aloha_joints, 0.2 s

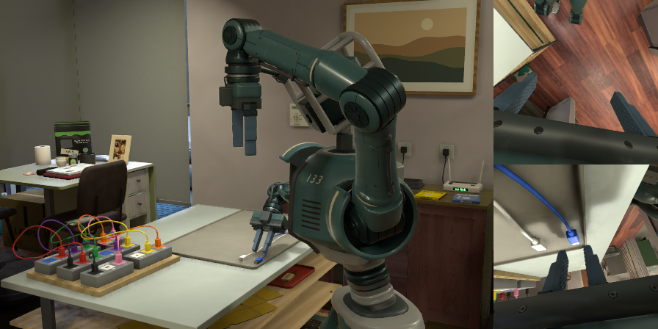R joints 92 145 -115 112 -53 70 80, 128 -465 46, 44 56 -71, -78 63 1, 24. L joints 162 37 -115 95 -33 109 -125, 305 178 471, 0 0 -100, 0 100 0, 110. Torso joints 428. Base. Camera 533 1310 633, -20 -96 -17, -98 20 -1
[2.833, 0.644, -2.003, 1.661, -0.575, 1.897, -2.178, 1.00, 1.606, 2.530, -2.008, 1.954, -0.917, 1.217, 1.402, 0.22, 0.428, 0.000, 0.000, 0.000]

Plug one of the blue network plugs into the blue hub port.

[2.833, 0.645, -2.004, 1.662, -0.576, 1.897, -2.178, 1.00, 1.629, 2.504, -2.079, 1.873, -0.816, 1.234, 1.291, 0.22, 0.428, 0.000, 0.000, 0.000]
